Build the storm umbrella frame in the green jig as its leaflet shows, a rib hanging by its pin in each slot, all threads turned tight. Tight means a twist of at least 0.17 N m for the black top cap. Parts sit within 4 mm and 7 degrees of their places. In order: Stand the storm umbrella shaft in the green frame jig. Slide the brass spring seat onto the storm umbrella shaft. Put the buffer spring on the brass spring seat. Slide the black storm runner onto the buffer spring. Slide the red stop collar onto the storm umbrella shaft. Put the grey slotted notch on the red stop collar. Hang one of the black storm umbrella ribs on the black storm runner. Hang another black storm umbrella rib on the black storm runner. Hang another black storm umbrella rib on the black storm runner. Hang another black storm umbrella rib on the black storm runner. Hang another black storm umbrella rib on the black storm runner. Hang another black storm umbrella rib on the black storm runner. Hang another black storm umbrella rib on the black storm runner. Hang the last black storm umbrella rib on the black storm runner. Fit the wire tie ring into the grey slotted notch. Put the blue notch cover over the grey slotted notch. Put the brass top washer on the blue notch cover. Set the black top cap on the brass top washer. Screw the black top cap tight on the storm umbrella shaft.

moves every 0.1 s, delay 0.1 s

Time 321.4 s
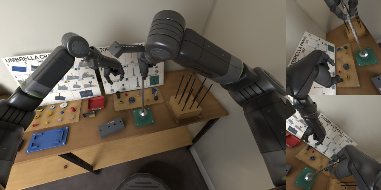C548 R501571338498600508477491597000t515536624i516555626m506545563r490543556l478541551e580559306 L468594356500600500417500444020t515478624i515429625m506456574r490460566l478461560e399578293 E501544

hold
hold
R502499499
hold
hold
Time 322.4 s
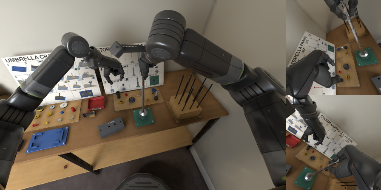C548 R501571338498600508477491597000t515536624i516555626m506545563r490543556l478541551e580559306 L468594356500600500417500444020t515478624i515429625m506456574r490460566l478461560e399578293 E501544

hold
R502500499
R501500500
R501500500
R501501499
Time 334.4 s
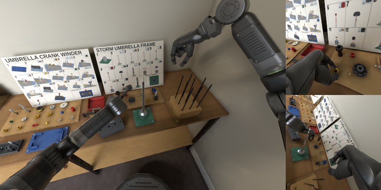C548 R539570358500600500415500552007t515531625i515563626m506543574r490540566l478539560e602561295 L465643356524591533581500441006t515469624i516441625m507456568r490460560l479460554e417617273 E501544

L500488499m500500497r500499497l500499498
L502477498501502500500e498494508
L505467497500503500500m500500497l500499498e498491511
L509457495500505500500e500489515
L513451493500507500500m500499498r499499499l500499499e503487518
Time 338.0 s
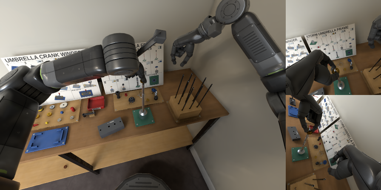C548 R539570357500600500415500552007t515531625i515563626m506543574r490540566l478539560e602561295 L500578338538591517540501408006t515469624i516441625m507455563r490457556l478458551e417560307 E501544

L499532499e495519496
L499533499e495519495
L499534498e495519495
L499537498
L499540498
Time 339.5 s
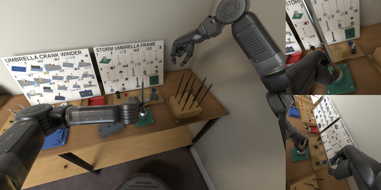C548 R539570358500600500415500552007t515531625i515563626m506543574r490540566l478539560e602561295 L500630338538591517540500408006t516469624i516440625m507455563r490457556l478458551e413588297 E501544

Lt500502500i500499500
Lt500502500i500499500
L499499499t500502500i500498500
Lt500504500i500494500m500500502r500501501l500501501
Lr500501502l500500503
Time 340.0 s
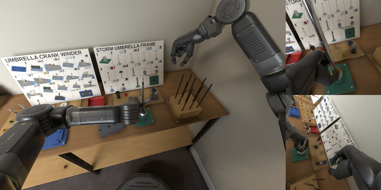C548 R539570358500600500415500552007t515531625i515563626m506543574r490540566l478539560e602561295 L500630338538591517540501408011t515472624i516438625m507455563r490457556l478458551e413588297 E501544

Lt500502500i499495500m500501507r500501505l500501504
Lm500500506r500501504l501502506
Lm499500506r500501506
Lm499500502r500501505l500500503
Lm500500502r500501505l500500502
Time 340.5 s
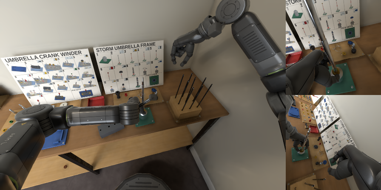C548 R539570358500600500415500552007t515531625i515563626m506543574r490540566l478539560e602561295 L500630338538591517540500408016t515475624i515431626m506456570r490459562l479461557e413588297 E501544

Lm500500502r500500502
Lr500500501
Lm500500502
L498498499l501500501
L495498497
L489497495m500500501
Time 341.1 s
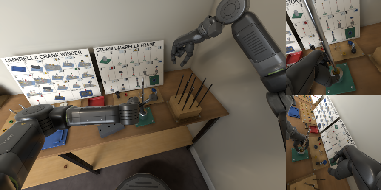C548 R539570358500600500415500552007t515531625i515563626m506543574r490540566l478539560e602561295 L499630338538591517540500408016t515475624i515431626m506456573r490460566l479461559e412588297 E501544

L483496493
L480495497500502500500i500501500e478491492
L479495503500505500500e476487492
L482496514500509500500
L487500525499513500500
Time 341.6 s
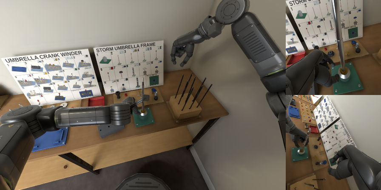C548 R539570358500600500415500552007t515531625i515563626m506543574r490540566l478539560e602561295 L491628338539591515536501407016t515475624i515432626m506456574r490460566l479461560e402584293 E501544

L492500536500516500500
L495501542500518500500
L496501543500519500500e499483506
L497501543500519500500e504482510
L502500541501519500500
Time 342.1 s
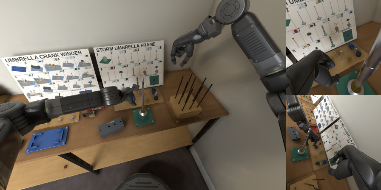C548 R539570358500600500415500552007t515531625i515563626m506543574r490540566l478539560e602561295 L488629358541591501504499400016t515475624i515432626m506456574r490460566l479461560e400576294 E501544

L510501536501519500500
L519501532501519500500
L528502526500519500500
L535501522500519500500
L538501519501519500500
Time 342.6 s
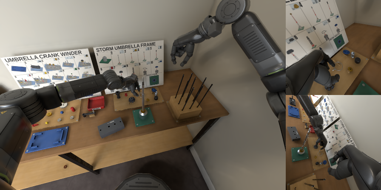C548 R539570357500600500415500552007t515531625i515563626m506543574r490540566l478539560e602561295 L496630372540591489474499403016t515475624i515432626m506456574r490460566l479461560e414573303 E501544

L540501518501519500500
L540502517501518500500
L537503515501516500500
L529506511501513500500
L521506506501510500500
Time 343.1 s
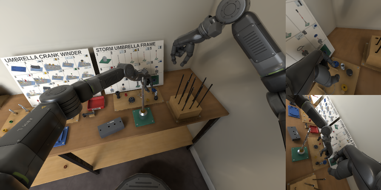C549 R539570357500600500415500552007t515531625i515563626m506543574r490540566l478539560e602561295 L515632381535591478447500415016t515475624i515432626m506456574r490460566l479461560e443577308 E501544

L512506502
L505504499501502501500
hold
L499499499
hold
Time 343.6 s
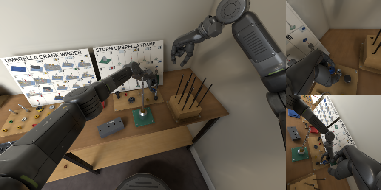C549 R539570357500600500415500552007t515531625i515563626m506543574r490540566l478539560e602561295 L520635382532591476441500420016t515475624i515432626m506456574r490460566l479461560e451577308 E501544

hold
hold
hold
L498498498
hold
L498498498
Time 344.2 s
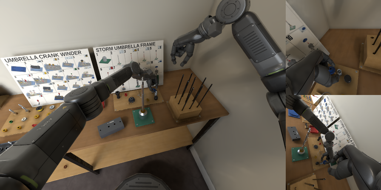C549 R539570357500600500415500552007t515531625i515563626m506543574r490540566l478539560e602561295 L519634382532592476441500419016t515475624i515432626m506456574r490460566l479461560e451577308 E501544

hold
hold
hold
L501501497
L502505496500500499500
L504510495
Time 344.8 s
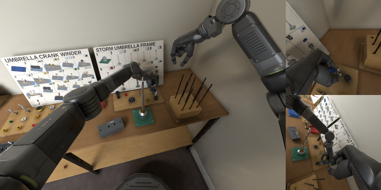C549 R539570357500600500415500552007t515531625i515563626m506543574r490540566l478539560e602561295 L520635382533591476441500419016t515475624i515432626m506456574r490460566l479461560e451578308 E501544

L504511495
L504509495
L502506496500500500500
L501503497
L500501498
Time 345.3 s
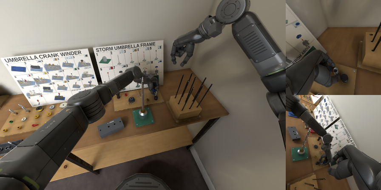C549 R539570357500600500415500552007t515531625i515563626m506543574r490540566l478539560e602561295 L522640380533591476441500419016t515475624i515432626m506456574r490460566l479461560e454580306 E501544

hold
Lt500498500i500503500
Lt500496500i500506500
hold
Lt499497501i500506500
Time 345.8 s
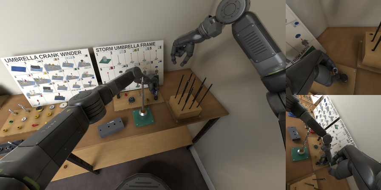C549 R539570357500600500415500552007t515531625i515563626m506543574r490540566l478539560e602561295 L522640380533591476441500419010t515472624i515437626m506456574r490460566l479461560e454580306 E501544

Lt500497500i501506500
Lt500496500i501506500
Lt500495500i501506500
Lt500496499i500504498
Lt501492498i501508497m500500498r500500498l500500498
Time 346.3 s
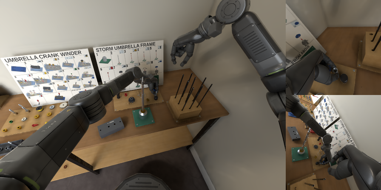C548 R539570357500600500415500552007t515531625i515563626m506543574r490540566l478539560e602561295 L522640380533591476441500419006t515470625i516441626m506456574r490460566l479461560e454580306 E501544

Lt501488496i502512495m500500497r500500497
Ll500500497
Lt501487496i502512496m500500497r500500497
Lm500500497r500500497l501499498
Lm500500497l501499498
Lt501488497m500500497r500500497l501499498
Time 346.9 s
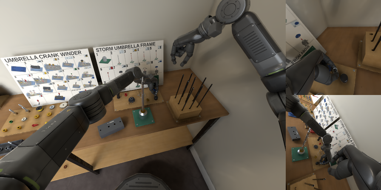C549 R539570357500600500415500552007t515531625i515563626m506543574r490540566l478539560e602561295 L522640380533591476441500419005t515468624i516442626m507456568r490460561l479460555e454580306 E501544

hold
L499495499i502513496m500500497r500499497l500500498
L499490498
L498481497m500500497l500500498
L496471494m500500497r499499498l500499498e476487506
L493460490e467481507
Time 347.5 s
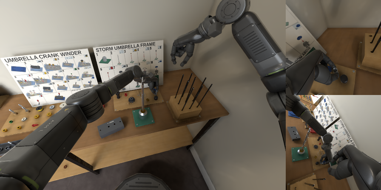C549 R539570357500600500415500552007t515531625i515563626m506543574r490540566l478539560e602561295 L522636380533591476441500419005t515469625i516442626m507455565r491459558l479459553e448578308 E501544

L491452484e461476506
L489448480i502512496r500498499e460475504
L489446478e463473502
L488446477e467472500
L488445477e471471498
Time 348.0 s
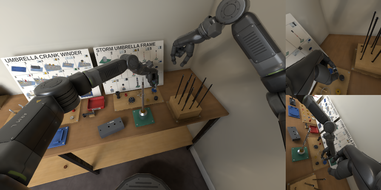C549 R539570357500600500415500552007t515531625i515563626m506543574r490540566l478539560e602561295 L518612372533591476441500419005t515469625i516442626m507455563r490457556l478458551e429565309 E501544

L488445477
L488446477
L488445477
L488445478
L488446477e484472493
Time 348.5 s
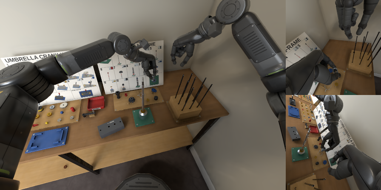C548 R539570357500600500415500552007t515531625i515563626m506543574r490540566l478539560e602561295 L512586361533591476441500419005t515469625i516442626m507455563r490457556l478458551e417552307 E501544

L488449476e486473493
L486456472e482477490
L483467468
L482479467
L484492469
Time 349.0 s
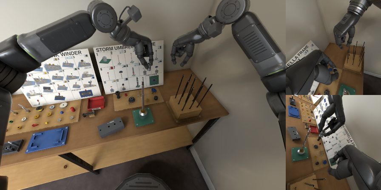C548 R539570357500600500415500552007t515531625i515563626m506543574r490540566l478539560e602561295 L505565347533591476441500419005t515469625i516442626m507455563r490457556l478458551e406542301 E501544

L488501476
L493505485
L497504493
L499501497
hold
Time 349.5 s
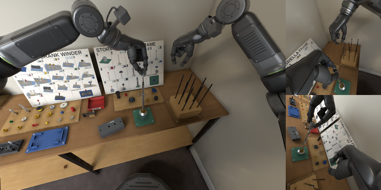C548 R539570358500600500415500552007t515531625i515563626m506543574r490540566l478539560e602561295 L501565339533591476441500419005t515469625i516442626m507455563r490457556l478458551e401542298 E501544

hold
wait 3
L501500500
hold
L500499499
hold
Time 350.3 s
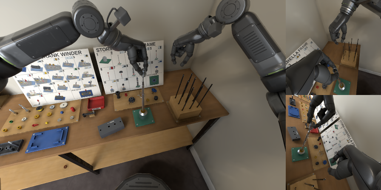C548 R539570357500600500415500552007t515531625i515563626m506543574r490540566l478539560e602561295 L501566339533591476441500420005t515469625i516442626m507455563r490457556l478458551e401543298 E501544

hold
L499500499499500499500
L499501499
L499505499498500499500
L499509499
L499517499499500499500
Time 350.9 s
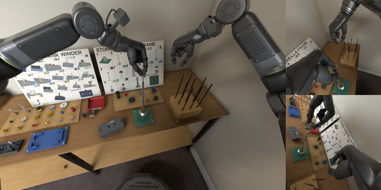C548 R539570357500600500415500552007t515531625i515563626m506543574r490540566l478539560e602561295 L501568339534590474441499420005t515469625i516442626m507455563r490457556l478458551e401544298 E501544

L499523499
L500528498e497511499
L500531498
L500534499
L500536499
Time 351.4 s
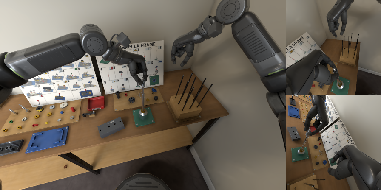C548 R539570358500600500415500552007t515531625i515563626m506543574r490540566l478539560e602561295 L501582339535590473441499420005t515469625i516442626m507455563r490457556l478458551e399551298 E501544

L500536499
L500538499
L500541499e500518499
L499544499e500519498
L499546499e501521498
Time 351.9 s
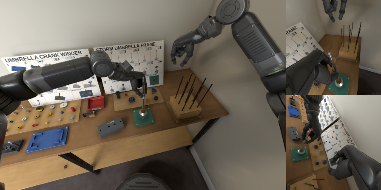C548 R539570358500600500415500552007t515531625i515563626m506543574r490540566l478539560e602561295 L501603339535590473440499420005t515469624i516442626m507455563r490457556l478458551e399560297 E501544

L499546499e502522498
L500543498e503521499
L500537498e503518499
L500525499
L500513499t501491498i501509497
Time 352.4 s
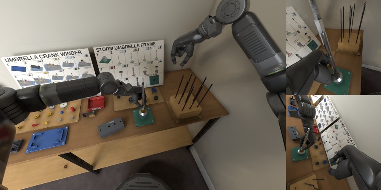C549 R539570357500600500415500552007t515531625i515563626m506543574r490540566l478539560e602561295 L501622339535590473441499420005t515469624i516442626m507455563r490457556l478458551e400569296 E501544

L500504499t500497499i500503499
Lt500501500i500499500
Lt500501500i500499500
Lt500502500i500498500
Lt500502500i500498500
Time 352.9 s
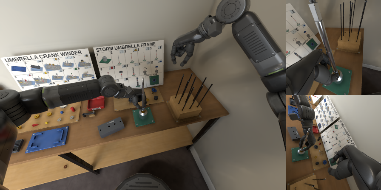C548 R539570357500600500415500552007t515531625i515563626m506543574r490540566l478539560e602561295 L501624339535590473441499420008t515471625i516440626m507455563r490457556l478458551e400570296 E501544

Lt500505500i499493500m500500502r500501501l500501501
Lt500505500i499492500m500503504r500501502l500502504
Lt500502500m500501507r500502506l500501503
L500499499m500500504r500501504l501501505
Lm500500503r500502506l501501504
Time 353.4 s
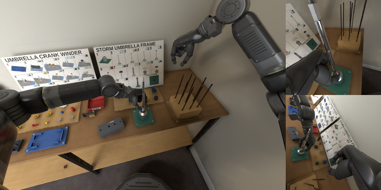C548 R539570357500600500415500552007t515531625i515563626m506543574r490540566l478539560e602561295 L501624339535590473441499420016t515475625i515432626m507457569r490459561l479460556e400570296 E501544

Lt500499500m500500502r500501505l501501504
Ll500500502
Lm500500502l500500502
Lm499500502r500500501
Lm499500502
Lm500500502
hold
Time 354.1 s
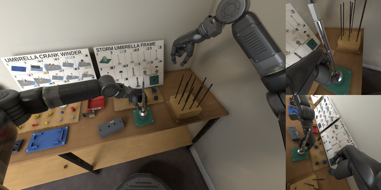C548 R539570357500600500415500552007t515531625i515563626m506543574r490540566l478539560e602561295 L501624339535590473441499420015t515474625i515431626m507458573r490460566l479461560e400570296 E501544

L498498500m500499502
L495498502
L490497507
L484496511
L476495517500498500500t500504500i500497500
L469496522500495500500t500507500i500493500
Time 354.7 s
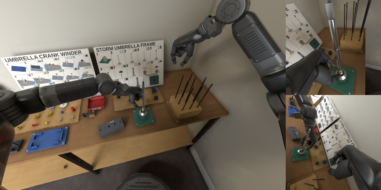C548 R539570357500600500415500552007t515531625i515563626m506543574r490540566l478539560e602561295 L495622343535590474441499419016t515475625i515431626m506457574r490460566l479461560e397570294 E501544

L464499527501490500500i500494499
L459502531501486501500e488496491
L457504533501484501500e490496492
L456504535501483501500e492496494
L457506534500482501500
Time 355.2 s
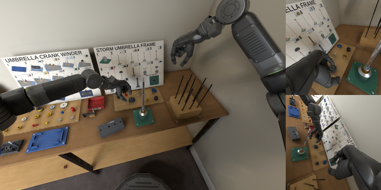C548 R539570358500600500415500552007t515531625i515563626m506543574r490540566l478539560e602561295 L475624360539590483461499408025t515481625i515425625m506457574r490460566l479461560e392568290 E501544

L457506534501482501500
L462507530501484501500
L470508524501487501500
L481508516501490501500
L491506509
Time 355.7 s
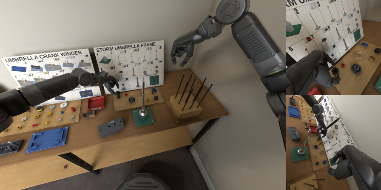C548 R539570357500600500415500552007t515531625i515563626m506543574r490540566l478539560e603561295 L458628374541591494485500401025t515481625i515425625m506457574r490460566l479461560e391569289 E501544

L497504504500498501500
L499501501500499501500
hold
hold
hold
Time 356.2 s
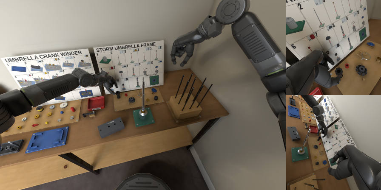C548 R539570357500600500415500552007t515531625i515563626m506543574r490540566l478539560e603561295 L457629375540591495488500401025t515481625i515425625m506457574r490460566l479461560e391570289 E501544

L501499499
hold
L502499499
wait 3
L502502499500501500500
L503505498
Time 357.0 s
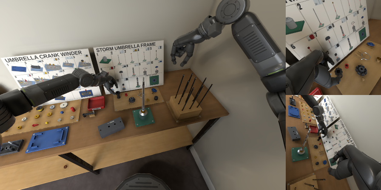C548 R539570357500600500415500552007t515531625i515563626m506543574r490540566l478539560e603561295 L458630375540591495487500401025t515481625i515425625m506457574r490460566l479461560e392570290 E501544

L505509498500502499500
L505510498
L505509499501501500500
L503506499
hold
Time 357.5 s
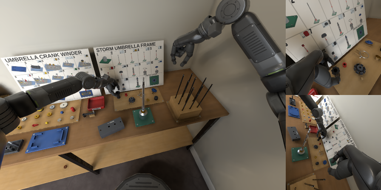C548 R539570357500600500415500552007t515531625i515563626m506543574r490540566l478539560e602561295 L460635375540591494485500401025t515481625i515425625m506457574r490460566l479461560e393573290 E501544

hold
hold
Lt500493499i500504500
hold
Lt500494500i500504500
Lt500497500i500504500
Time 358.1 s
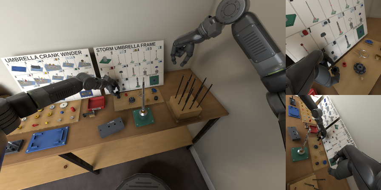C548 R539570357500600500415500552007t515531625i515563626m506543574r490540566l478539560e602561295 L460635375540591494485500401017t515475624i515428625m506457574r490460566l479461560e393573290 E501544

Lt500497500i500504500
Lt500496500i500504500
Li500504500
L501499499t500499500i500502500
Lt501496499i501506499m500500499r500500499l500500499
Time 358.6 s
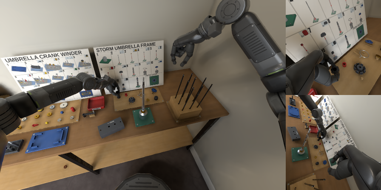C548 R539570357500600500415500552007t515531625i515563626m506543574r490540566l478539560e602561295 L460635375540591494485500401014t515473625i515431626m506457574r490460566l479461560e393573290 E501544

Lt501491497i501510497m500500497r500500497l501500497
Lt501490497i501511497
Lt501488497i501511497m500500497r500500497
Li501510498m500500497r500500497l501500497
Lm500500497
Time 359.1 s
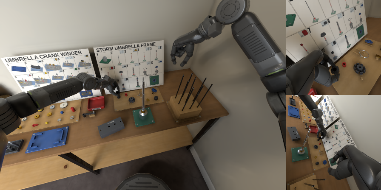C548 R539570357500600500415500552007t515531625i515563626m506543574r490540566l478539560e602561295 L460635375540591494485500401012t515472624i515433625m506456570r490460561l479461556e393573290 E501544

Lm500500497r500500497
Lm500500497r500500497l500500498
hold
Lt500490497m500500497r500499498l500499498
L499498499
